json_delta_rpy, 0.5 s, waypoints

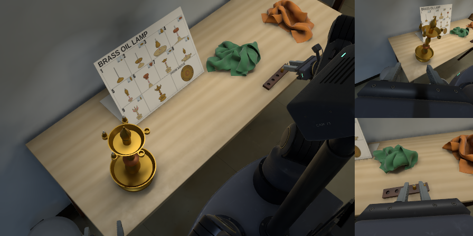R 340 -608 71, 83 -5 -56, -5 -100 0, 26. L 268 373 289, 69 -44 -58, -53 -85 0, 69. Base. Camera -48 428 1199, 39 -39 -84, -70 -71 0

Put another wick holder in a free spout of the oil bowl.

{"right": {"position": {"x": 20.6, "y": -1.0, "z": -38.3}, "rotation": {"roll": 0.0, "pitch": 0.0, "yaw": -1.0}}, "left": {"position": {"x": 0.1, "y": 0.2, "z": -0.1}}, "base": {"forward": 0.0, "left": 0.1, "turn_left": 0.0}}
